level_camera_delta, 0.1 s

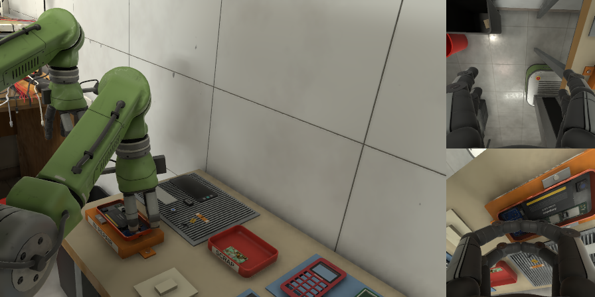R -108 434 602, 13 99 -2, -30 6 95, 0, tips 19 -6 130, 18 6 131, -18 6 130, -18 -6 131. L -322 379 818, 0 100 0, 68 0 -73, 126, tips 18 74 147, 18 -74 147, -18 -74 147, -18 74 147. Base. Camera 1205, 4 40 92, 99 -10 0

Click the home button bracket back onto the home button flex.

R500503500500500500500t500501499i500497498m500496498r500504498 L500500500 B500500500
